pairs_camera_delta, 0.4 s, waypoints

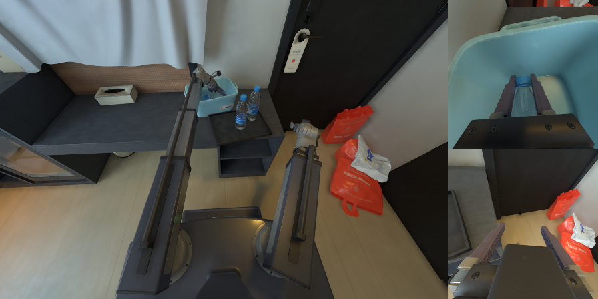R 415 -132 813, 34 -29 89, 93 22 -28, 80. L 7 -383 1043, 64 23 73, 30 80 -51, 30. Camera 681, 0 -58 -81

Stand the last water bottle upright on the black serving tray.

R: position x=-1 y=+0 z=-1 | L: position x=+1 y=-2 z=-3 rotation rx=+0.6 ry=+0.6 rz=-0.4 grip=-30
